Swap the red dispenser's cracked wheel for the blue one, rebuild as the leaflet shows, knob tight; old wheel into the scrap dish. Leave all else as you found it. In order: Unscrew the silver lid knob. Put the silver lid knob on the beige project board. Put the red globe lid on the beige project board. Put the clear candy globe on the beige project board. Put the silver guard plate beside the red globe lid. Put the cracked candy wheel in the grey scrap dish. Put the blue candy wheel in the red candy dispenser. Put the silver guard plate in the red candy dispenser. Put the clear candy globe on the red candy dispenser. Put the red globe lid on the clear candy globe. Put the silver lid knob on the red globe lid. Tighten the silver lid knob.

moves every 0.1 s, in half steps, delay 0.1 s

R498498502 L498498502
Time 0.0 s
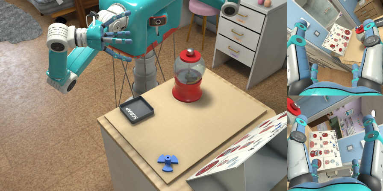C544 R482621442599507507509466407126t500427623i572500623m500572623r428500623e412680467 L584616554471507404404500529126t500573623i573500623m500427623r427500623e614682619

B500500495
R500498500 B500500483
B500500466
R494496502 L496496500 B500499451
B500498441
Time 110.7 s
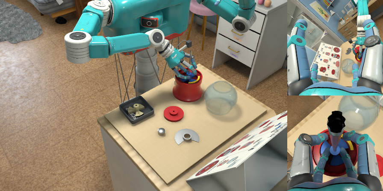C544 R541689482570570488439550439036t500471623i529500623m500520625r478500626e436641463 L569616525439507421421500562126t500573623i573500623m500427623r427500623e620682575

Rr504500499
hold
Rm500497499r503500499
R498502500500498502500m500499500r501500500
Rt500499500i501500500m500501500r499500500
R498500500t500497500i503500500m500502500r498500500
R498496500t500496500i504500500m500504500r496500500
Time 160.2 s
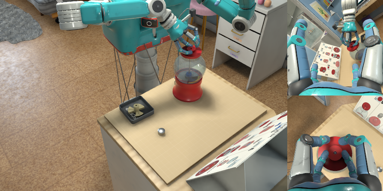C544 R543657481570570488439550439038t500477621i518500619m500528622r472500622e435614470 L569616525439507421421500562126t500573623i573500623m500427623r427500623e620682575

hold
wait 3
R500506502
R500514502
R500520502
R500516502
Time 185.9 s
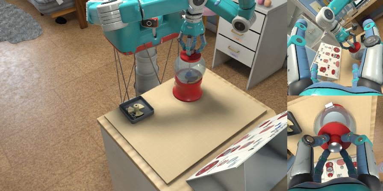C544 R540661482500600500591500460035t500475624i525500623m500524623r475500623e469617473 L569616525439507421421500562126t500573623i573500623m500427623r427500623e620682575

Rt500506500m500495500r505500500
R500498502500502500500t500506500i495500500r505500500
R500498502500506500500t500506500i495500500m500495500r505500500
R498496502500516500500t500501499i495500500m500495500r505500500
R500496502500532500500i495500500m500495500r505500500
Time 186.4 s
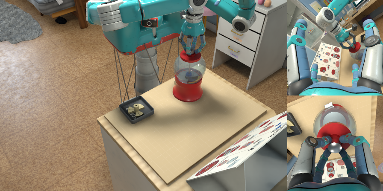C544 R540661482500600500590500457025t500481624i521500623m500520623r480500623e469617473 L569616525439507421421500562126t500573623i573500623m500427623r427500623e620682575

R500498502500562498500t500502499i499500500m500499500r502500500
R500498502500590498500t500512496i489500495m500489495r512500494e496482508
R498498502500604498500t500519491i480500488m500479488r522500487
R500496502500608498500t500523487i472500482m500472481r529500480
R500496502502608498500i474500483r528500481
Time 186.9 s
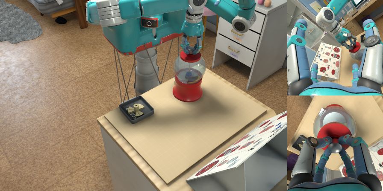C544 R540661482500600500546500411021t500483624i518500623m500518623r482500623e468613475 L569616525439507421421500562126t500573623i573500623m500427623r427500623e620682575

R500496502502608496500t500521488r527500482e497478510
R500494502500608498500i475500484m500473483
R500494502500608498500
R500494502500606498500
R500494502500606498500
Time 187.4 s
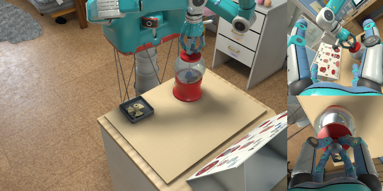C544 R540662482500600500448500414020t500483623i517500622m500517622r483500623e467608477 L569616525439507421421500562126t500573623i573500623m500427623r427500623e620682575

R500494502500606498500e499474516
R500494502500608498500
R500494502500608498500
R500494502500606498500
R500494502500606498500e501474520
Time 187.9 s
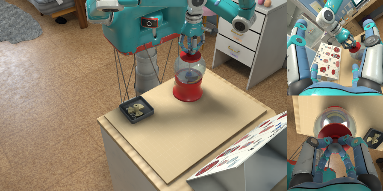C544 R540662482500600500400500499020t500483623i517500622m500517622r483500623e467603481 L569616525439507421421500562126t500573623i573500623m500427623r427500623e620682575

R500494502500608498500
R500494502500608498500
R500494502500606498500
R500494502500606498500e505474524
R500494502500606498500
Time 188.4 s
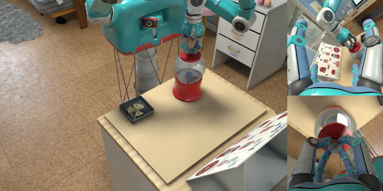C544 R540662482500600500446500584020t500483623i517500622m500517622r483500623e468596486 L569616525439507421421500562126t500573623i573500623m500427623r427500623e620682575

R500494502500608498500
R500494502502608498500t500519489i477500486m500476485r524500485
R500492502502606498500t500515492i482500490m500481489r519500489e510474531
R500492502500606498500t500517491i480500488m500478487r522500487
R500494502500608498500t500515492i482500490m500481489r520500489
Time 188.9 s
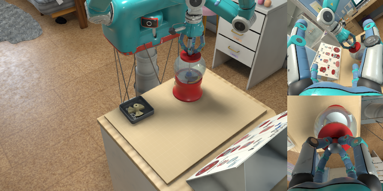C544 R540662482500600501543500590020t500483623i517500622m500517622r483500623e470590493 L569616524439507421421500562126t500573623i573500623m500427623r427500623e620682575

R500494502500600498500t500517491i479500488m500478487r522500487
R500492502500562498500t500518490i478500487m500477486r524500486
Rt500519489i477500486m500475485r525500485
Rt500521488i474500484m500473483r527500483
R500492502500500500500
